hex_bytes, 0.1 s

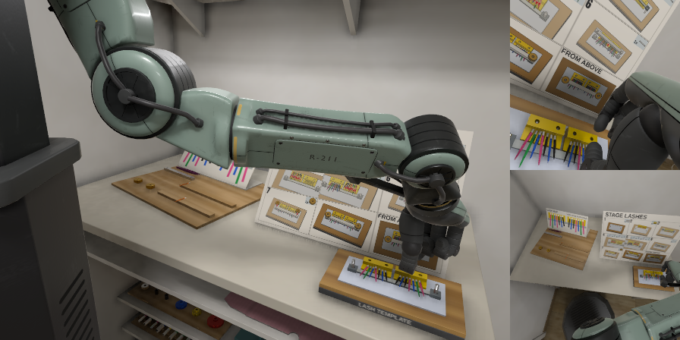R 286 321 469, 2 100 1, 71 -2 70, 7, tips 22 37 129, 24 75 131, 8 53 90, -13 49 80. Base. Camera 384, 1 32 95, 100 -3 0

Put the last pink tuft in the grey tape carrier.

8978298347D780C6FED087FB7DF7F67FB820800800800800800800800800800800
